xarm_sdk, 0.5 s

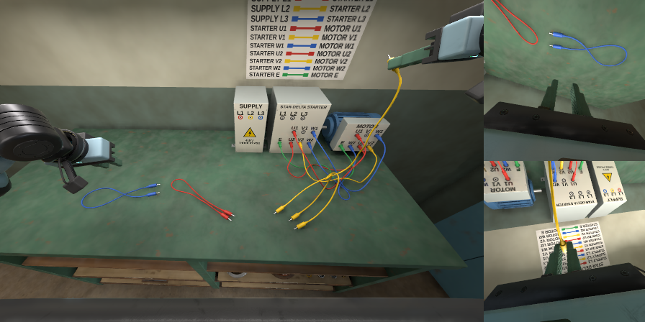R 576 -342 1244, 82 22 -53, -25 97 1, 10. L 499 378 1008, 49 9 -87, -20 98 -1, 25. Base. Head 0 46. Camera 179 0 1347, 70 0 -72, 0 -100 0
right.set_servo_cartesian([575.8, -342.1, 1244.4, 178.8, 58.3, -166.3])
right.set_gripper_position(80)
left.set_servo_cartesian([498.6, 377.6, 1007.9, -179.3, 30.0, -167.9])
left.set_gripper_position(196)
base.move(0.0, 0.0, 0.0)
head.move(0.0, 45.9)

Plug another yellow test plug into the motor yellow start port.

right.set_servo_cartesian([597.0, -425.1, 1135.7, 179.7, 45.0, -173.2])
right.set_gripper_position(3)
left.set_servo_cartesian([498.7, 377.4, 1008.1, -179.4, 30.0, -167.9])
